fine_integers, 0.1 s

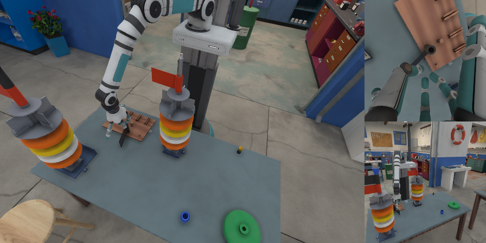R 582 -224 155, -22 -3 -98, -14 99 0, 18, tips 0 -17 147, 113 -37 129, 11 14 147, -10 14 147, -110 -36 132. Base. Camera 1075 279 913, -64 -19 -74, -37 93 8
58225,-22407,15532,2103,-29145,169,1803,0,-1668,14693,11283,-3683,12915,1056,1351,14681,-1048,1366,14664,-11030,-3559,13160,0,0,0

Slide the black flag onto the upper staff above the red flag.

58599,-23199,12998,3441,-29091,382,1866,0,-1698,14652,11279,-3639,12918,1099,1397,14697,-1047,1393,14643,-11409,-3686,12770,-2,5,0
